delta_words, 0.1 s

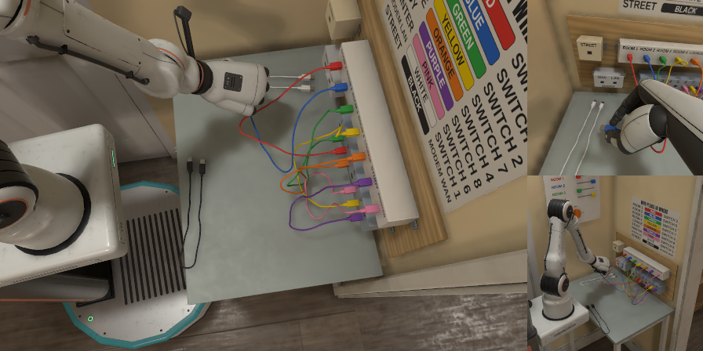R -46 770 510, 4 88 48, 99 4 -16, 0, tips 22 51 176, 23 82 178, 10 63 89, -15 61 80, -31 59 73. Camera 920, -1 95 32, 100 1 0

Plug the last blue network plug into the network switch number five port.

R right 5 up 7 near 9 tipnear 1 cw 7 close 1t502511497i501489497m500500501r500500500l501500500
